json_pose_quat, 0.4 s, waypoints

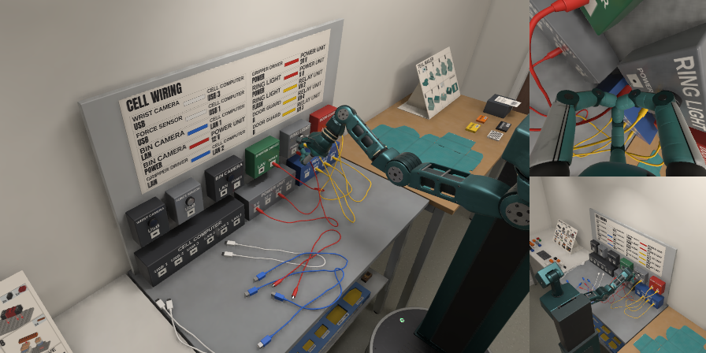R 83 -708 173, -2 -65 -76, -88 -35 33, 1, tips 0 -10 137, 5 3 134, -9 5 138. Base. Camera 1029 17 976, -57 -56 -61, -70 71 1
{"arm": {"position": [0.083, -0.708, 0.173], "rotation": [0.305, 0.803, -0.484, 0.168], "gripper": 0.001, "thumb": [0.000, -0.010, 0.137], "index": [0.005, 0.003, 0.134], "middle": [-0.009, 0.005, 0.138]}, "base": [0.000, 0.000, 0.000]}

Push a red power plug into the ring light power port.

{"arm": {"position": [0.083, -0.719, 0.174], "rotation": [0.299, 0.803, -0.489, 0.162], "gripper": 0.000, "thumb": [0.000, 0.001, 0.129], "index": [-0.004, -0.002, 0.127], "middle": [0.005, -0.003, 0.127]}}
